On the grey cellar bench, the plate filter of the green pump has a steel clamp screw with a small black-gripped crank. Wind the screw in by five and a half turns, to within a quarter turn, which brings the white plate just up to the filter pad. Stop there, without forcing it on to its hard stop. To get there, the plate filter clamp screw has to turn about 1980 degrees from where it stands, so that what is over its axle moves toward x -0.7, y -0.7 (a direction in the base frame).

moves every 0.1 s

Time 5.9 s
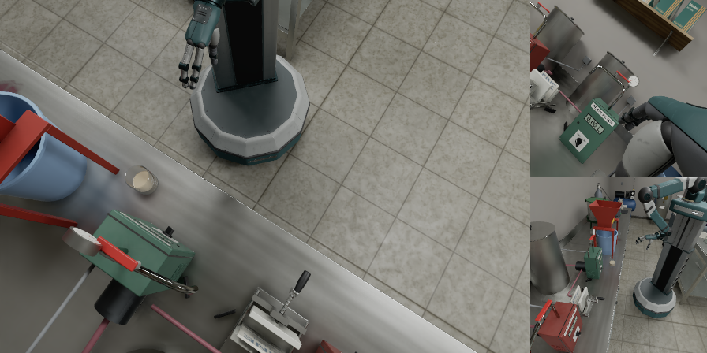C575 R464669357486588454466453419096t515488623i521606624m504606625e456573347

Rt503501500i500499500m500499500
Rt499511501m500485500
Rt498521503i501485504m500481501
Rt498524502i500482504m499485502
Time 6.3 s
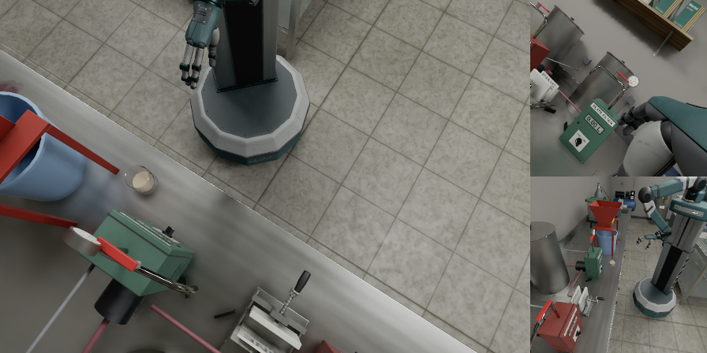C575 R464669357486588454466453419078t514502625i522598627m504591626e456573347

Rt500522500i500485503m499482498
Ri500495501m500482497
Ri500497500m501482497
Rm501483494
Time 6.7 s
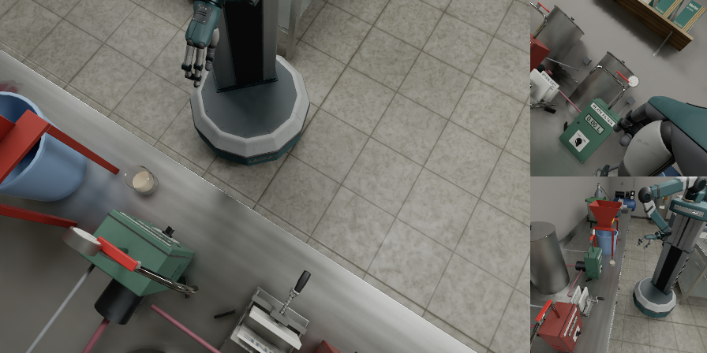C575 R464669357486588454466453419045t515519625i522587629m504571624e456573347

Ri500500499m501484494
Ri500498500m501484493
Ri500496499m501485491
Ri500495500m500486491
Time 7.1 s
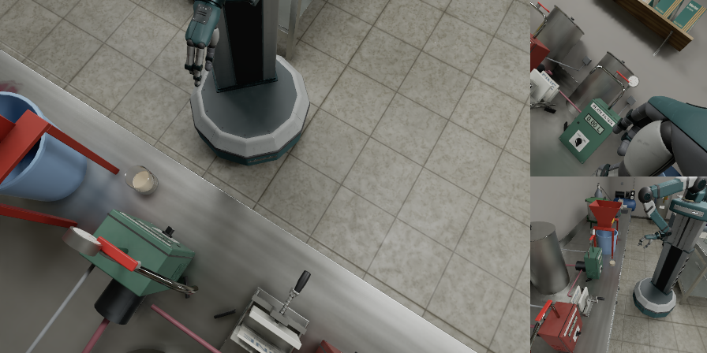C575 R464669357486588454466453419032t515520625i521583628m505551614e456573347

Ri500496499m500487489
Ri500495499m500488489
R503497495501498501500m500489488
R507493488502494502500i500495499m500490488
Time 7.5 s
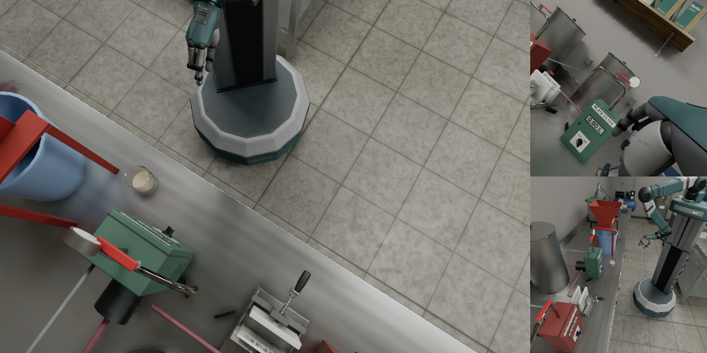C575 R465668355487588455468453417022t515520625i521578627m505536600e457572346

R513487478502490504500i500496499m500492487
R519482469503486506500i500497499m500494488
R523478463504484507500m500497491
R525476460504484508500m500499493
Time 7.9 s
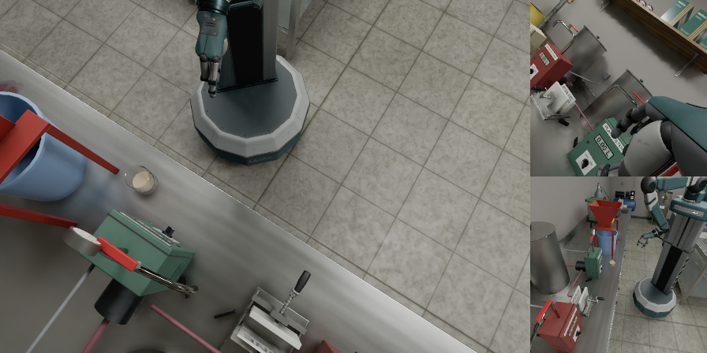C575 R473660342488589457490455411017t515520625i521574626m505529586e467556341

R526475459504484508500m500501494
R526475459503485508500m500502495
R526475459503486508500m500502495
R527475459503487508500m500502495
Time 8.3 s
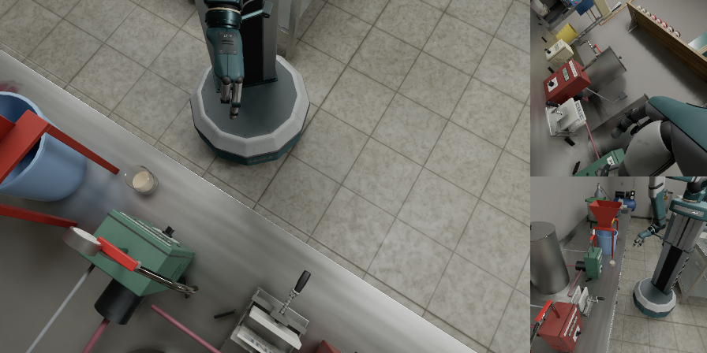C575 R482652327486590458511459409018t515520625i521574626m505531580e480533341

R527475458503487508500m500502495
R527475458502488508500m500502496
R527475459502488508500m500503496
R527475459502488508500m500503496
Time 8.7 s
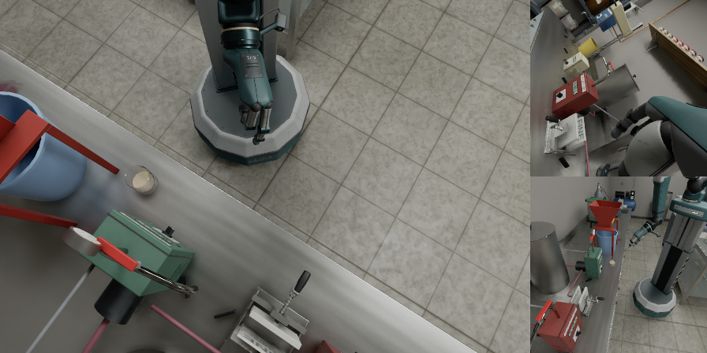C575 R494640308482589458534466412019t515520625i521574626m505534573e489515347

R527476459502489508500m500503496
R527476459502489508500m500503497
R527475459501490508500m500502498
R527475459501490508500
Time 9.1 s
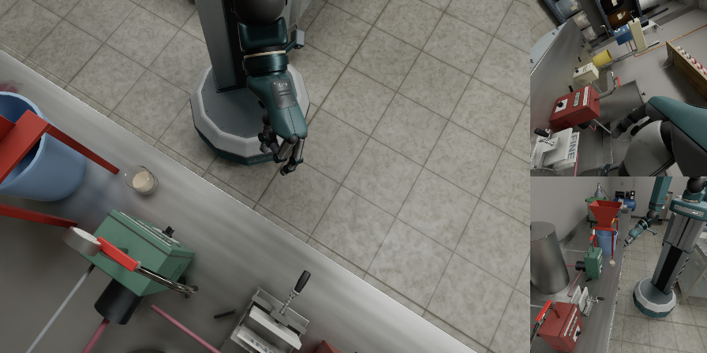C575 R503631293478588458549472417021t515520625i521574626m505537569e495505354

R527475459501490509500
R527476459501490509500
R527475459501491508500
R527476460501491508500
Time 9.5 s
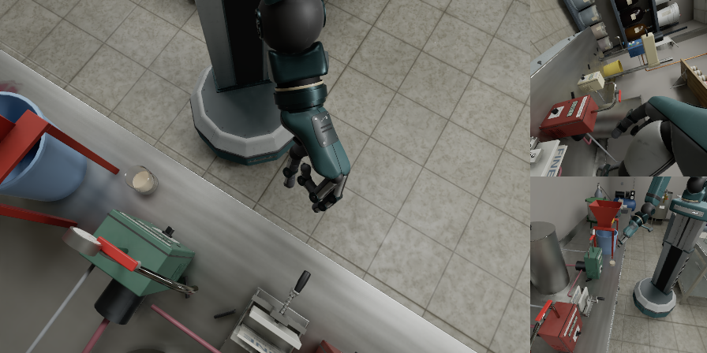C575 R515620273473585456565482426021t515520625i521574626m505537569e498501357

R527476460500491508500
R527476460500491508500
R524478462500492507500
R522480467500493506500
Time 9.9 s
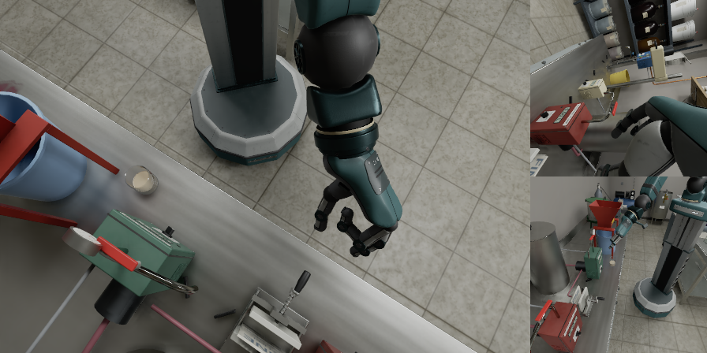C575 R525610257469582453575490434021t515520625i521574626m505537569e502503357

R517484474500494505500
R513488481500496504500
R508493489
R504497496499499501500
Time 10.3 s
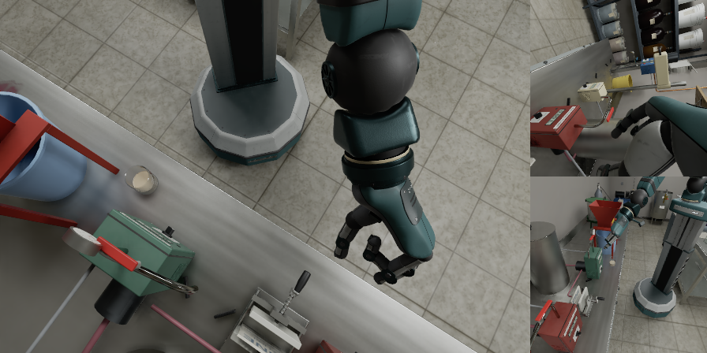C575 R530606250468581451578494438021t515520625i521574626m505537569e504505355

hold
hold
R500500500
hold
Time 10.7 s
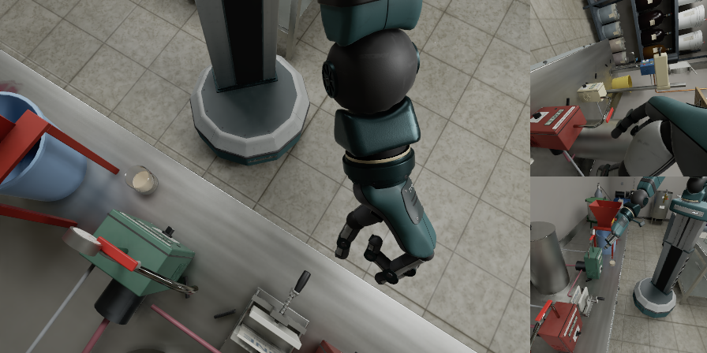C575 R530606250468581451579494439021t515520625i521574626m505537569e504505355

R500503500e500503500
R500507500e500507500
R500511500e500511500
R500513500e500514500
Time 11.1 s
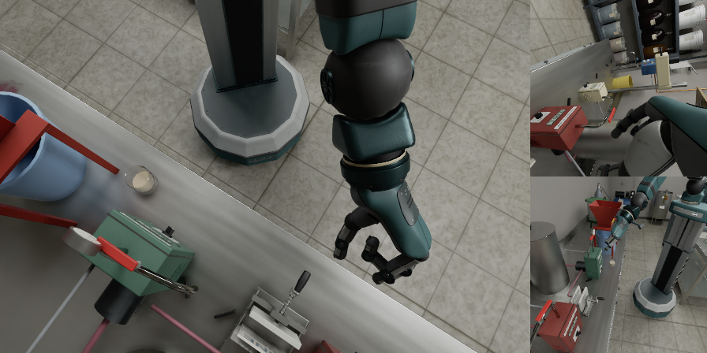C575 R530609250468581451579494439021t515520625i521574626m505537569e504508355

R500516500e500517500
R500519500e500520500
R500523500e500522500
R500526500e500524499
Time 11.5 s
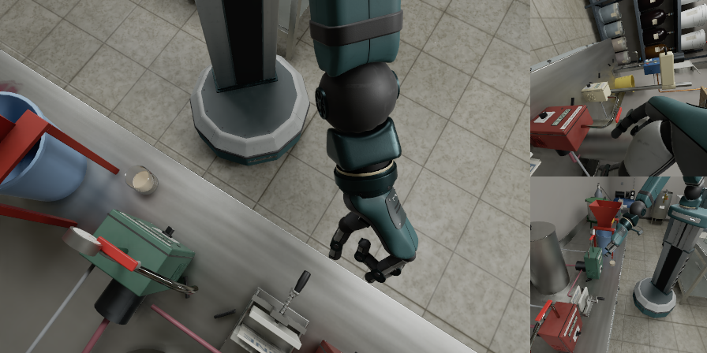C575 R530618250468581451579494439021t515520625i521574626m505537569e504516355

R500527500e500525498
R500525500e500523499
R500522500e500521500
R500520500e500520500
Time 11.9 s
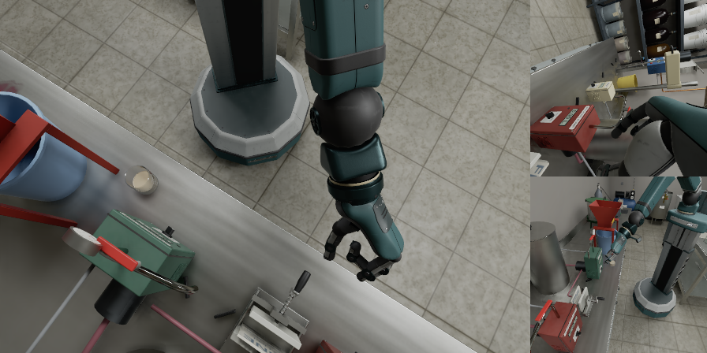C575 R530627250468581451579494439021t515520625i521574626m505537569e504526355

R500518500e500519501
R500519500e500520501
R500521500e500521500
R500521500e500521500
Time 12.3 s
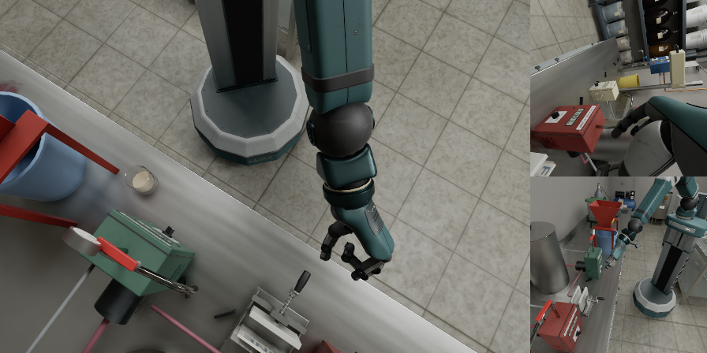C575 R530637250468581451579494439021t515520625i521574626m505537569e504535355

R500520500e500520501
R500521500e500521500
R500521501e500521500
R500521500e500521500
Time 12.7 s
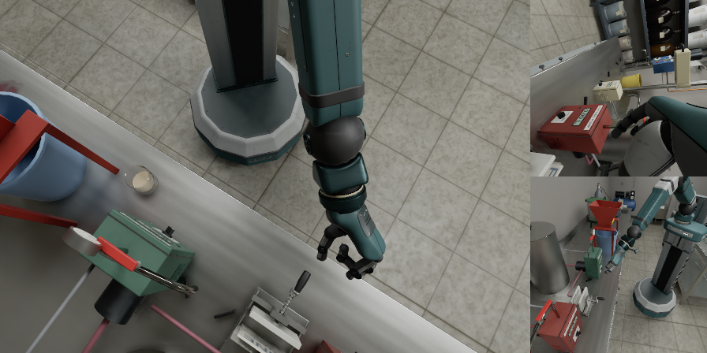C575 R530646250468581451579494439021t515520625i521574626m505537569e504543355

R500520500e500521500
R500520500e500521500
R500522500e500522500
R500522500e500522500
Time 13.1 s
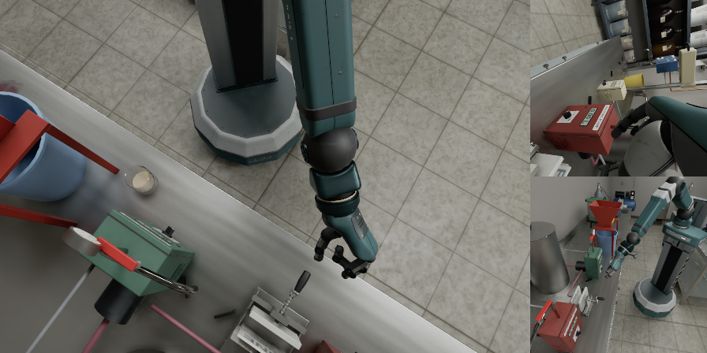C575 R530655250468581451579494439021t515520625i521574626m505537569e504552355

R500521500e500521500
R500520500e500520500
R500521500e500520500
R500521500e500520500
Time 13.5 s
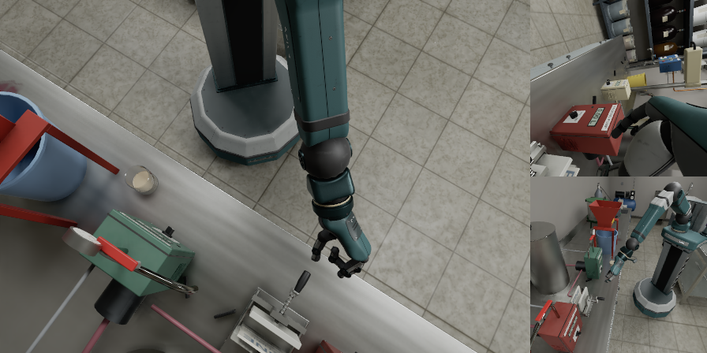C575 R530663250468581451579494439021t515520625i521574626m505537569e504561355

R500518500e500519501
R500520500e500520501
R500520500e500521500
R500521500e500521500
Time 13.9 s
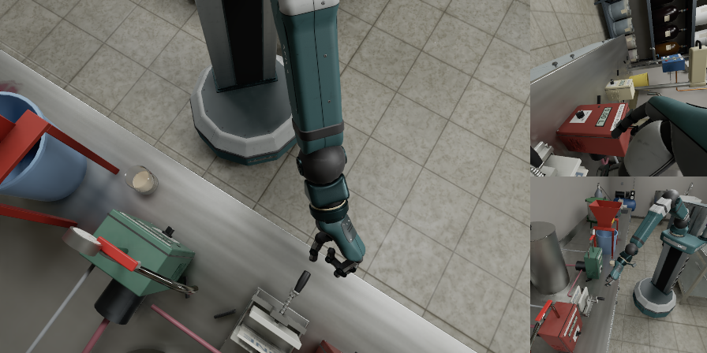C575 R530671249468581451579494439021t515520625i521574626m505537569e504569355

R500521500e500521500
R500522501e500522500
R500522500e500522500
R500521500e500522500
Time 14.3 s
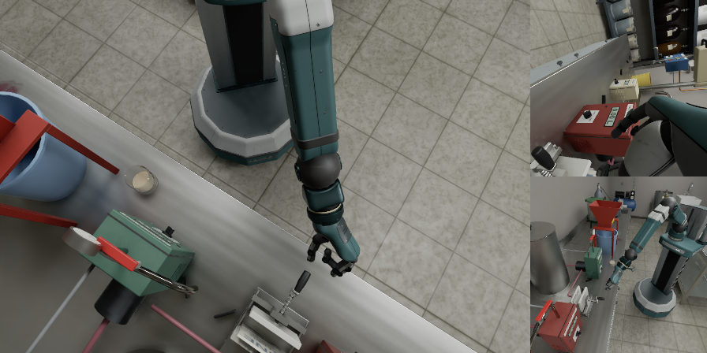C575 R530681250468581451579494439021t515520625i521574626m505537569e504578355

R500522500e500522500
R500522500e500522500
R500522500e500522500
R500521500e500521500
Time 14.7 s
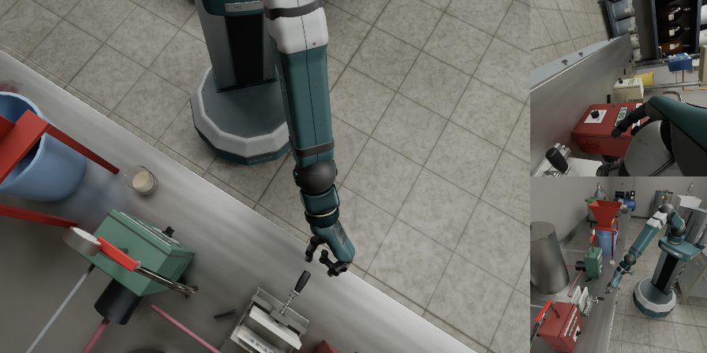C575 R530690250468581451579494439021t515520625i521574626m505537569e504588355

R500520500e500520500
R500520500e500520500
R500520500e500521500
R500520500e500521501
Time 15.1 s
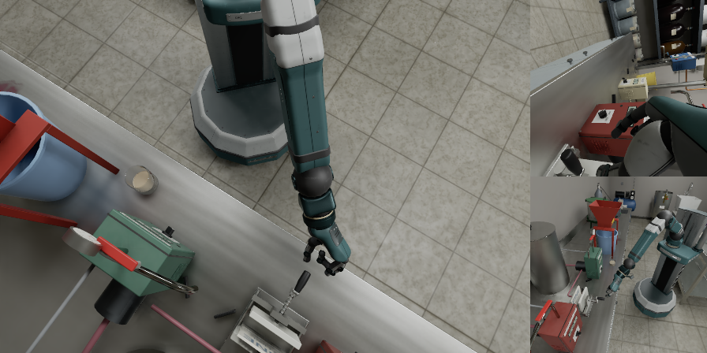C575 R530698250468581451579494439021t515520625i521574626m505537569e504596355

R500519500e500520501
R500517500e500518502
R500513500e500515502
R500509501e500511501
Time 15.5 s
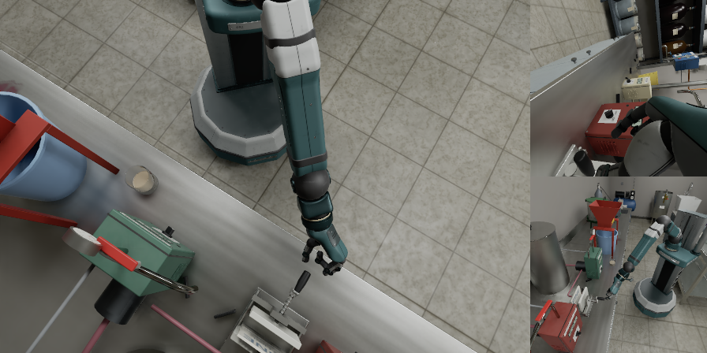C575 R530705250468581451579494439021t515520625i521574626m505537569e504604355

R500506501
R500503500
hold
hold
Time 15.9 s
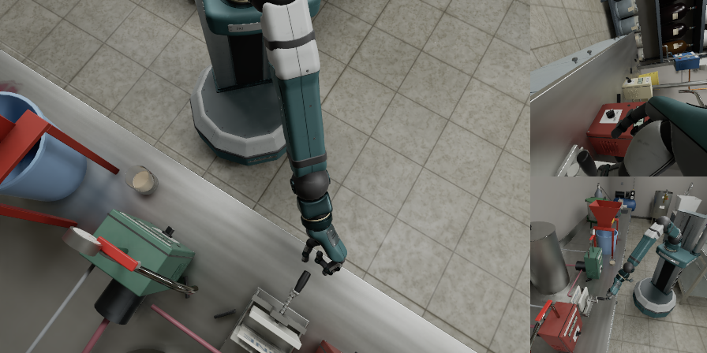C575 R530706250468581451579494439021t515520625i521574626m505537569e504605355

hold
R498509496
R495517492500501500500
R493523489500502500500
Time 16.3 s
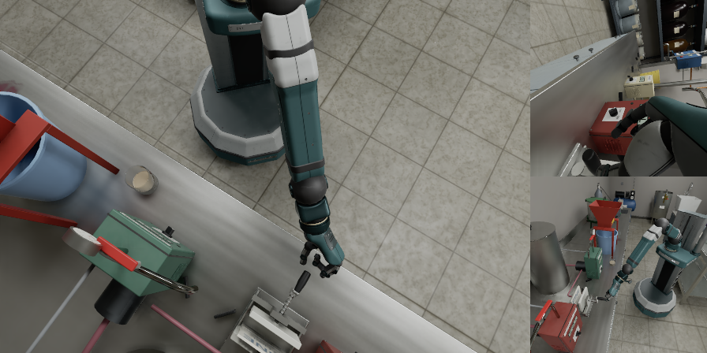C575 R529709248467581451578494438021t515520625i521574626m505537569e504608353

R492524488500502500500
R491525487500502500500
R491524487500502500500
R492520489
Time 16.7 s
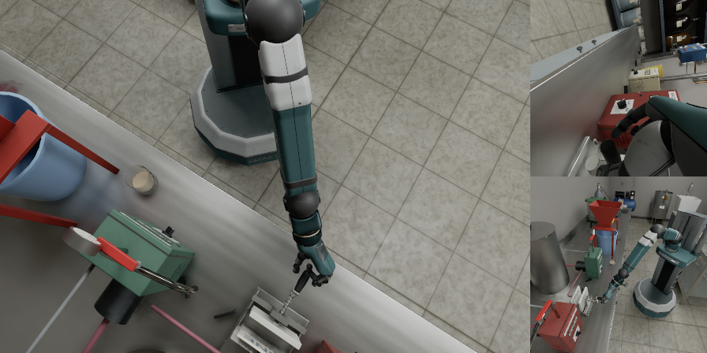C575 R525720242466581452576494436021t515520625i521574626m505537569e503617348

R494516491500501500500
R495512493
R496508495500501500500
R498504498
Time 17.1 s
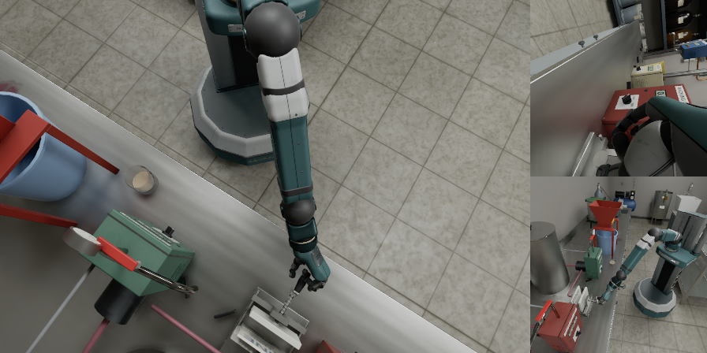C575 R523724240465581453576494435021t515520625i521574626m505537569e503623346

hold
Rm501500500
hold
Rt500509500i500493500m501499502
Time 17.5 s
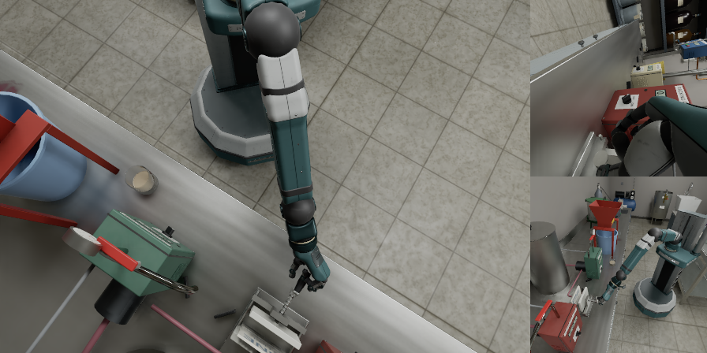C575 R523724240465581453575494435021t515520625i521574626m506537569e502623346

Rt500517500i501492501m500499500
Rt500517500i501492501
Ri500492501m499500499
Ri499491500m498501499
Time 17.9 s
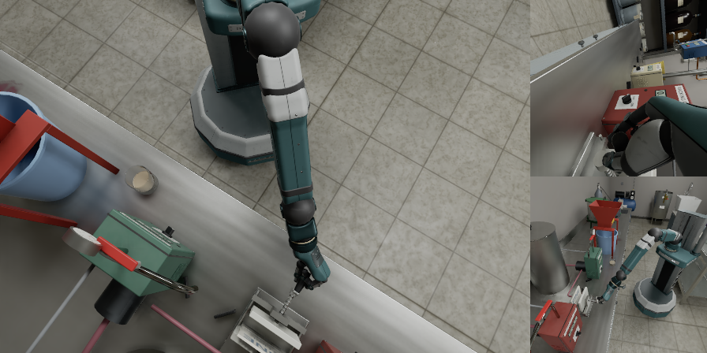C575 R523724240465581453575494435000t515536625i522565627m506537568e502623346

Ri499489498
Rt500503499
Rt501504498m501500501
Rt501505498i500499500m502500502
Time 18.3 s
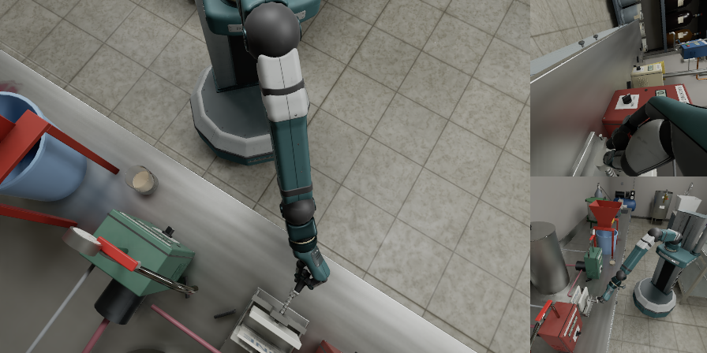C575 R523725240465581453575494435000t515538624i521555625m504538568e502623346

Rt501505497m503499502
Rt501506497m503499503
Rt501505498m503499503
hold
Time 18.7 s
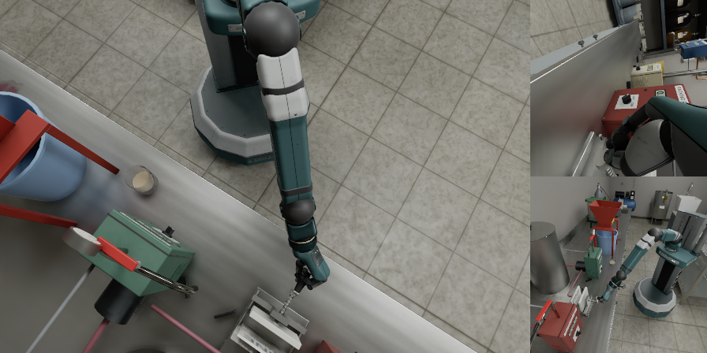C575 R523724240465581453575494435000t516539623i521555625m508536569e502623346

R498502501
R488504507501500502500
R476508513502501504500t498498502m496501499
R471520516502501504500t497494504m496501498
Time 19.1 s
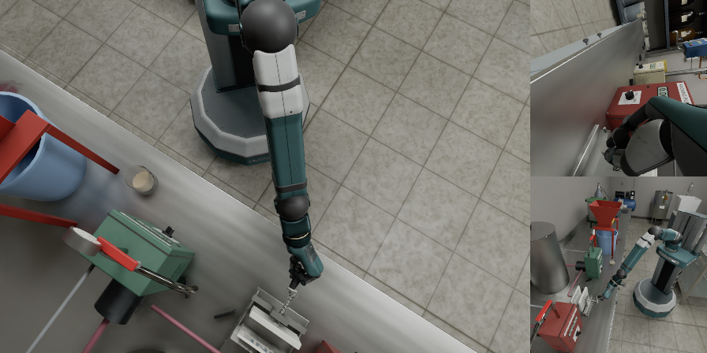C575 R518726243463581454575497434000t516540624i521557626m507537568e501621346

R475533513502501504500i499496499m496502498
R486542506t500498500i499494498m496502499
R498544498500500501500t501502498i500498499m497501501
R512539490499500498500m499500504
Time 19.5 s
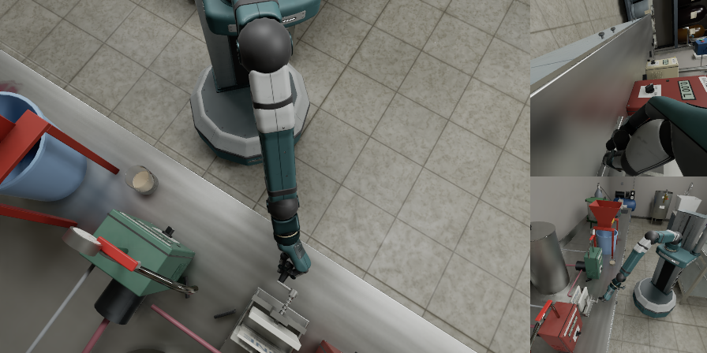C575 R513740245461580455575500434000t515537625i521553625m502539566e499629343

R524532484498499497500i501502501m503498506
R532519479497499496500i501502501m504498507
R535506477497499495500m504499507
R533491478498499495500m504500506
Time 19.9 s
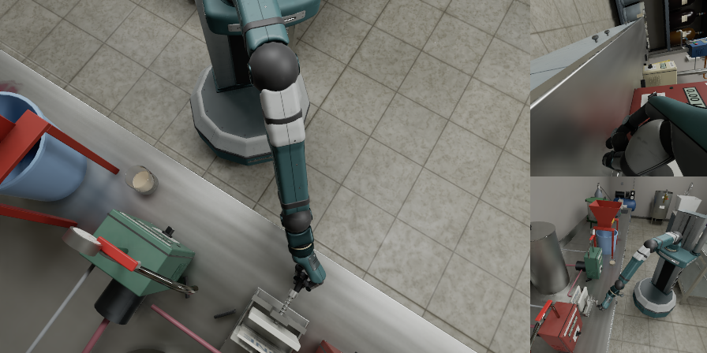C575 R526746236467581452575492435000t515535625i522555626m506536569e504644342

R529478481498499496500t500503500i499499500m503502505
R519466486t500509499m501503503
R507457493t500514498m498504500
R493455501500500501500t500520495m496503496
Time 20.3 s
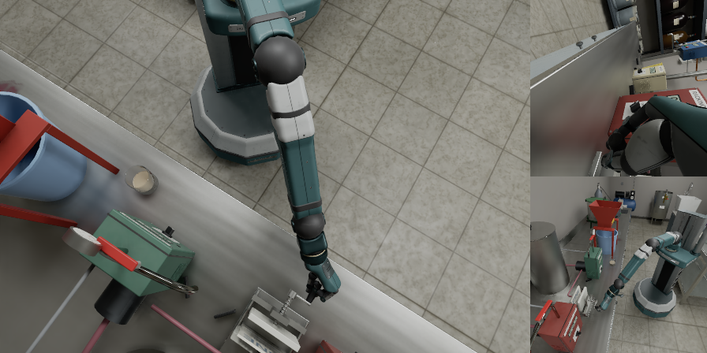C575 R532733232469581451576490435000t516535626i521555626m507539572e506640343

R481459509501501503500t499521493m497500496
R471470516502501504500t498520492i500497498m499498497
R465482520502501505500t497512493m500498499
R463498521502501505500t496504496
